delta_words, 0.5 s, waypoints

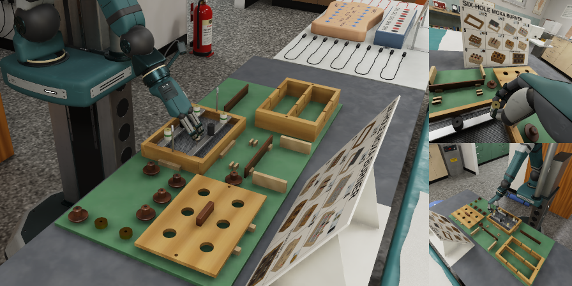R -30 567 963, 38 90 20, 35 7 -94, 11, tips 15 33 124, 25 60 126, 6 59 125. Base. Camera 664, 2 53 85, 100 -3 0

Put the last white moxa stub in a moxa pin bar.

R right 1 down 2 away 1 tipaway 1 tipleft 1 close 11t501505499i499496499m500499500 B499500500
